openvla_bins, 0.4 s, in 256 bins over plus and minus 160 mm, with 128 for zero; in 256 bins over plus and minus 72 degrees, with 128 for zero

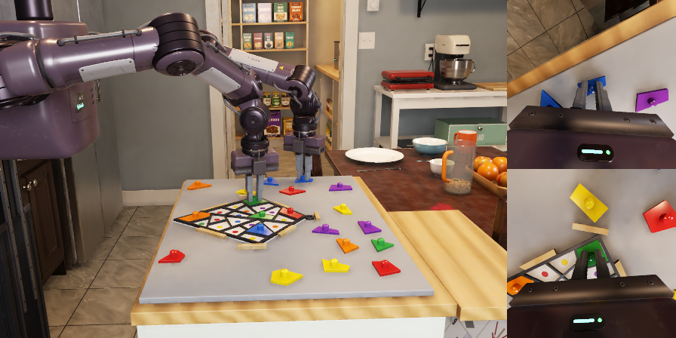R 2 69 1222, -1 92 39, 96 -10 26, 13. L 147 18 1397, 2 96 28, 87 13 -48, 14. Base. Camera 443, -2 -96 -28

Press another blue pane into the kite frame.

127 127 128 128 128 128 65 128 128 128 128 128 128 0 128 128 128
